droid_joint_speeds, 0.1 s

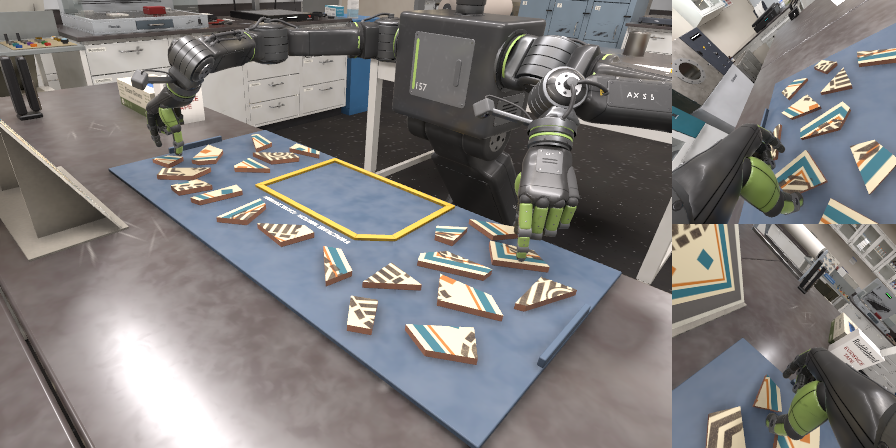R joints 89 25 -88 58 52 -104 105, 631 -296 52, 0 -2 -100, 21 -98 2, 37, tips 15 11 124, 15 82 125, 6 43 74, -10 40 66, -21 39 60. L joints 123 95 -121 139 52 -85 78, 361 397 51, 2 2 -100, -83 -55 -3, 42, tips 15 -8 124, 15 -86 126, 6 -43 74, -10 -40 66, -22 -39 60. Torso joints 403. Base. Camera 951 663 399, -56 -66 -49, -77 63 2

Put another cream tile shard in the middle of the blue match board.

[0.00, 0.00, 0.00, 0.00, 0.00, 0.00, 0.00, 0.62, 0.000, 0.000, 0.000, 0.000, 0.000, 0.000, 0.000, 0.000, 0.000, 0.000, 0.000, 0.000, 0.000, 0.000, 0.000, -0.03, 0.00, -0.02, 0.01, -0.04, 0.02, 0.03, 0.56, 0.000, 0.000, 0.000, 0.000, 0.000, 0.000, 0.000, 0.000, 0.000, 0.000, 0.000, 0.000, 0.000, 0.000, 0.000, 0.000, 0.000, 0.000, 0.00]
